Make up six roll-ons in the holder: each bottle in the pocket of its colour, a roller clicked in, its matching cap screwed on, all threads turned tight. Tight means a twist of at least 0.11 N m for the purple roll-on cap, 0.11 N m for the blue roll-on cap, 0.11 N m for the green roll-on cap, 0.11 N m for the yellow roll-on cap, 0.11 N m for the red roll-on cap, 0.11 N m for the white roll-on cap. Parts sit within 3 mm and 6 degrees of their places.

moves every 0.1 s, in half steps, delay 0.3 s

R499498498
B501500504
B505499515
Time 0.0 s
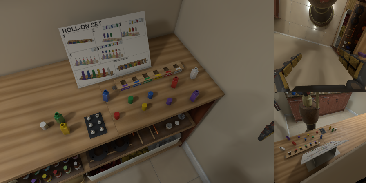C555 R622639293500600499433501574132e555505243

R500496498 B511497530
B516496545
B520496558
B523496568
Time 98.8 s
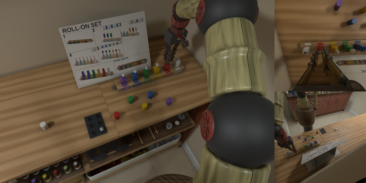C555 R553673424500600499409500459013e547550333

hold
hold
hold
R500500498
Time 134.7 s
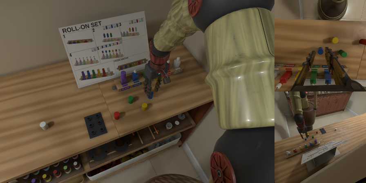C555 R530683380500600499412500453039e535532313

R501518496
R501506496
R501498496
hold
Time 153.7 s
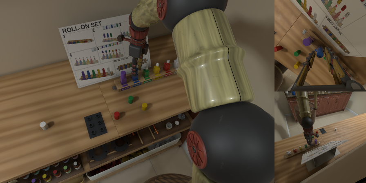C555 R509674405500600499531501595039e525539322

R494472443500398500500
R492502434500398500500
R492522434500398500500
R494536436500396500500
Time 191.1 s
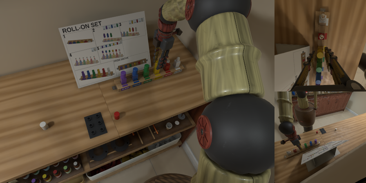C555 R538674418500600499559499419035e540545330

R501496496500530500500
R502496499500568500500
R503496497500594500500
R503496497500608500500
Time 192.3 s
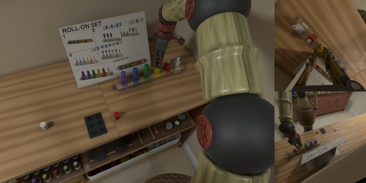C555 R538674418500600499463499407024e540545330

R500496498500614500500
R501496496500614500500
R501496496500614500500
R502496499500614502500
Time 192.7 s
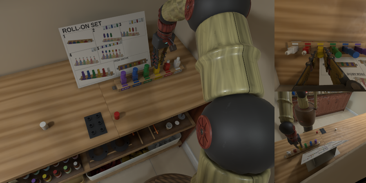C555 R538674418500600499407500464024e540545330

R502498499500614500500
R500498498500614500500
R500498498500614500500
R500498498500614500500
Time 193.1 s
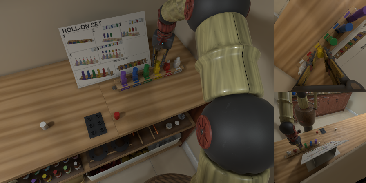C555 R538674418500600499410501543024e540545330

R502498499502616500500
R503498497500614500500
R503498497500604500500
R502498499500588500500
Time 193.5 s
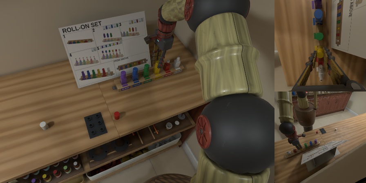C555 R538674418500600499468501595024e540546330

R502498499500556500500
hold
hold
hold
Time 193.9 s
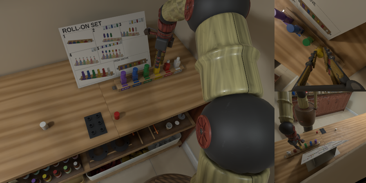C555 R538674418500600499539501592024e540546330

R501496496502502499515
hold
hold
R502496499
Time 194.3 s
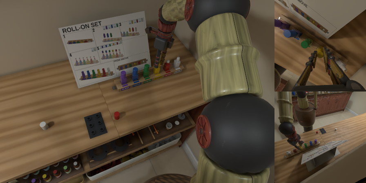C555 R538674418500600498548502588023e540546330

hold
hold
hold
hold
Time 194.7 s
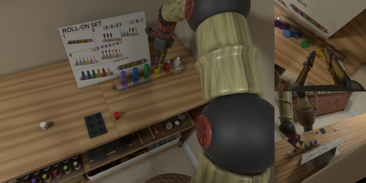C555 R538674418500600499549501587039e540546330

R501484496500498500500
R499468496500492500500
R495442488500472500500
R487428478500452500500
R472438458500440500500
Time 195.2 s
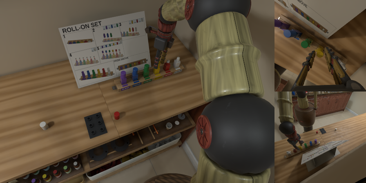C555 R538673418500600499548501588039e540545330

R458462438500436500500
R446492422500432502500
R441510415500428502500
R438522410498426500500
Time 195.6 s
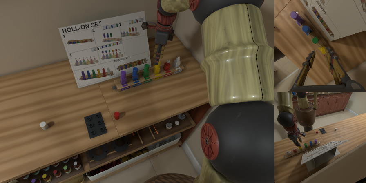C555 R534661412500600500515500599039e538537323

R440522410498426500500
R438520410500426500500
R438520412500426502500
R438520410498424501500
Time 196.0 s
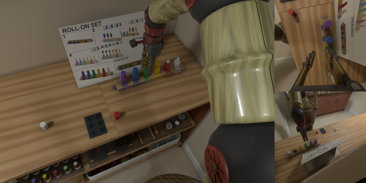C555 R522664395501600500464501593039e533529314

R440520412498424501500
R440520412500426502500
R438522412500426502500
R438522412500426500500
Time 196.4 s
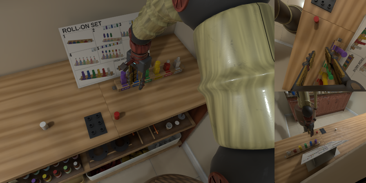C555 R510668379500600500425501567039e527525305

R441526415500426500500
R452532430500434502500
R466538448498446501500
R482534473498464501500
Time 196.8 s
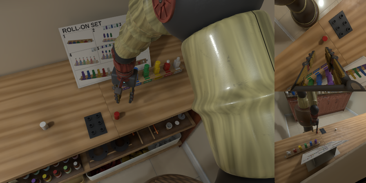C555 R495674359501600500401501512039e520523298

R495526488500480502500
R501512496500492502500
hold
hold
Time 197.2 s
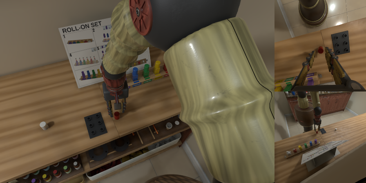C555 R489682351501600499403501477039e515525297

R500510498
R498526500
R500534500
R500528498502500500475
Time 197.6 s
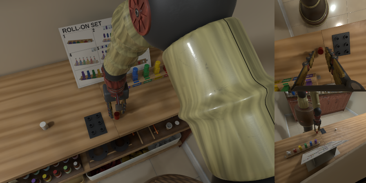C555 R489683350500600499403500476039e514526298

R503516497
R501506496
hold
hold
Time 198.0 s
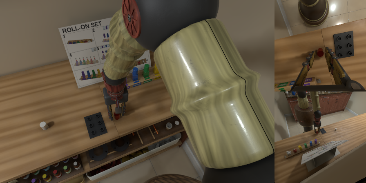C555 R489690351500600499403500476039e512530301

hold
hold
hold
hold
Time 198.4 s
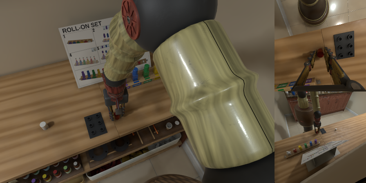C555 R489690351500600500403500476027e512531302

R504486501500494500500
R511472507500486500500
R528458528500468500500
R547452549500450500500
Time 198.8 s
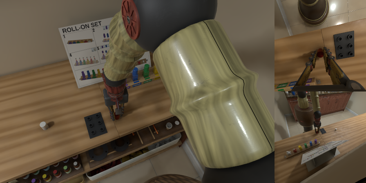C555 R489690351500600499403500475024e512531302

R563452568500438500500
R569454578500432500500
R571458578500428498500
R570458580502428499500
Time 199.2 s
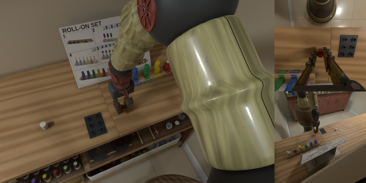C555 R495682358499600499413499450023e517527301

R571462576502428499500
R573462579502428499500
R573464579502428499500
R572462581502428499500
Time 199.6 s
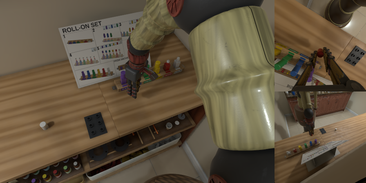C555 R508675373499600498443498418023e525527306

R572464581502428499500
R572466581502430499500
R572468581502430500500
R572470581502428500500
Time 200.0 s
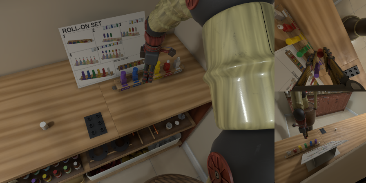C555 R525667392500600499497499400023e533528312

R574474581502428499500
R573480579502430499500
R565492568502438499500
R552504555502448500500
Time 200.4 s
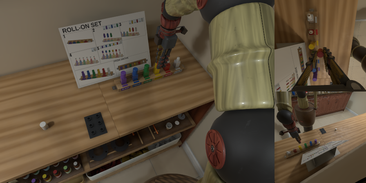C555 R540662409499600498547499412023e540534320

R531514533502464500500
R514518512502480499500
R502512499502492499500
hold
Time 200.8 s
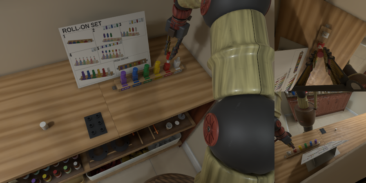C555 R552661423500600498578499438023e546542329

hold
R501498496
hold
hold
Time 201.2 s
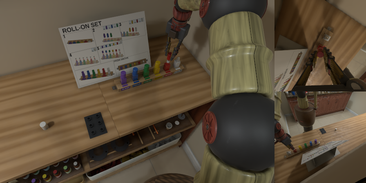C555 R553664424500600499582499443023e547545330

R500504498
R500514498
R500524498
R500526500
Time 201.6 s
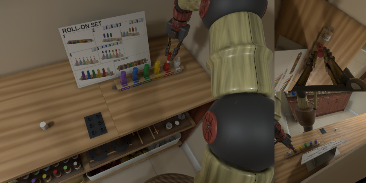C555 R553664424500600499582499443023e547545330

R500526498
R501520496
R501512496
R501506496
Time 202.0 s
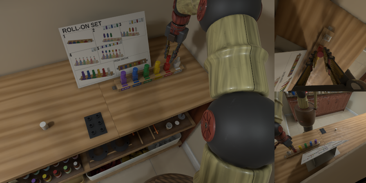C555 R553670424500600499582499443023e547548332

hold
hold
hold
R501502496500532500500
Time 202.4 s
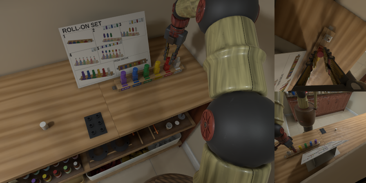C555 R553672424500600499582500443023e547549333

R501502496500568500500
R501502496500596500500
R501502496500608500500
R501502496500614500500
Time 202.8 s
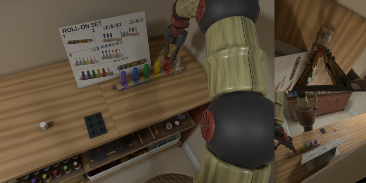C555 R553672424500600499573500431023e547549333

R501502496500616502500
R501502496500616502500
R501502496500614502500
R501502496500614502500
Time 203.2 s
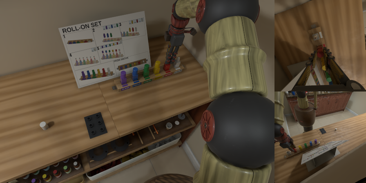C555 R553672424501600500505500400023e547549333

R501502496500616502500
R501502496500616502500
R499502496500616502500
R499502496500614502500
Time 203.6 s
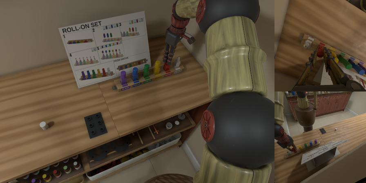C555 R553672424500600500431500428023e547549333

R499502496500614502500
R500502498500616502500
R500502498500616502500
R500502498502616500500
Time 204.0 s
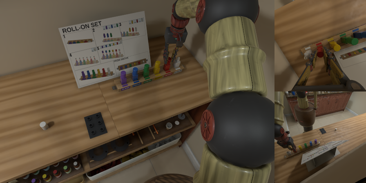C555 R553672424501600499400501500023e547549333

R499502496502616500500
R500502498502614500500
R500502498502614500500
R500502498502616500500
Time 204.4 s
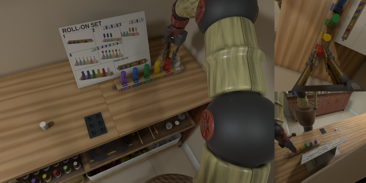C555 R553673424501600499432501573023e547550333

R500502498502614500511
R500502498502604500500
R500502498502588500500
R500500498502554500500
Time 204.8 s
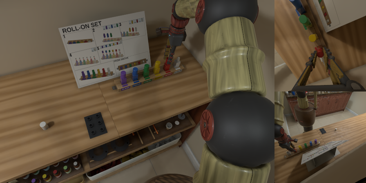C555 R553673424500600499507501600023e547550333

R503500497502516500500
R503496497502470500500
R501494494500434500500
R499494496500406500500
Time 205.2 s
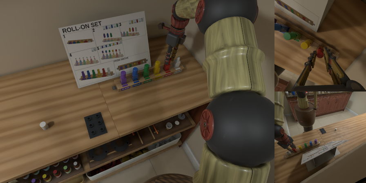C555 R553674424500600499554501584032e547550333

R500496498502392500500
R500496498502388500500
R503496497500386500500
R501496496500386500500
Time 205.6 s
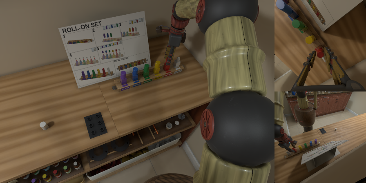C555 R553673424500600499517501599034e547550333

R501496496502386500500
R501496496502386500500
R503496497500386500500
R500496498500386500500
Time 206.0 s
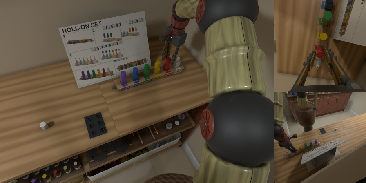C555 R553673424500600499432501574035e547550333

R500496498502386500500
R500496498502386500500
R503496497500388500500
R501496496500388500500
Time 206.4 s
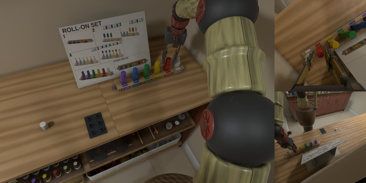C555 R553673424500600499401500511035e547550333

R501496496502386500500
R500496498502386500500
R500496498502386500500
R501496496502386500500
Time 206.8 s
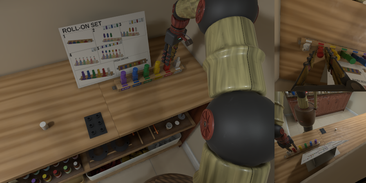C555 R553673424500600499430499428035e547550333

R501496496502386500500
R503496497500386498500
R500496498500388498480
R500496498502398500500
